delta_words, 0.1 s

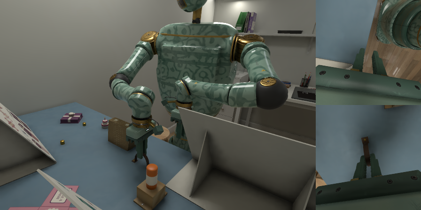R -42 404 576, 1 100 1, -56 1 -83, 11. L 115 391 709, -1 100 0, 61 1 79, 20. Base. Camera 454, 1 34 94, 100 -4 0

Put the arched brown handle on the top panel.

R up 2 tipaway 0 close 5 L right 0 B500500500
